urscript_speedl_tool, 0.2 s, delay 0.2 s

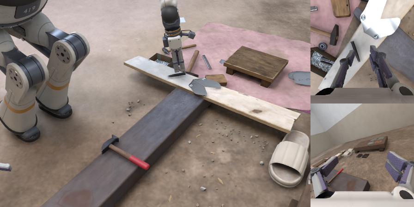R -335 613 446, 100 7 -5, -7 35 -93, 120. L 104 749 1219, 20 98 -1, 2 -1 -100, 42. Camera 908, 0 62 79, 100 0 0

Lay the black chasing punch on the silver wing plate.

speedl(in_tool([0.000, 0.000, 0.000, 0.00, 0.00, 0.00]), a=5) # right
rq_move(0) # right
speedl(in_tool([-0.015, -0.032, 0.078, 0.02, 0.03, -0.39]), a=5) # left
rq_move(166) # left
